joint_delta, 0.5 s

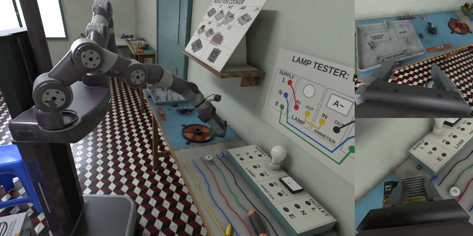R joints -29 48 56 16 125 -38 85, 664 14 101, 68 -20 -71, -30 -95 -2, 50. L joints 92 46 -6 126 67 53 16, 216 503 142, 74 -13 -66, -19 -98 -2, 94. Torso joints 732. Base. Camera 437 -809 603, 3 87 -49, 100 0 5

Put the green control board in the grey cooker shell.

R498496504500498499503490 L502502500498497502501500 B495575599
